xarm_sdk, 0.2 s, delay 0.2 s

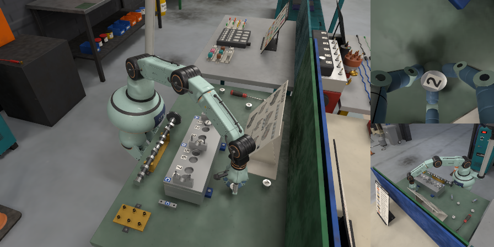R 555 -366 25, -1 0 -100, -17 99 0, 29, tips 0 -21 146, 20 12 146, -20 12 146. Base. Camera 584 -1019 945, -26 70 -66, 94 33 -2
arm.set_servo_cartesian([554.6, -365.8, 25.1, 179.9, -0.4, -170.2])
arm.set_gripper_position(173)
arm.move_thumb(0.0, -20.5, 146.2)
arm.move_index(20.4, 11.8, 146.1)
arm.move_middle(-20.1, 12.0, 146.4)
base.move(0.0, 0.0, 0.0)

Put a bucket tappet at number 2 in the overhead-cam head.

arm.set_servo_cartesian([547.8, -354.8, 56.0, 179.9, -0.4, -170.7])
arm.set_gripper_position(85)
arm.move_thumb(0.0, -8.3, 140.5)
arm.move_index(4.4, 2.7, 138.9)
arm.move_middle(-4.5, 2.2, 138.3)
base.move(-0.1, -0.2, 0.0)
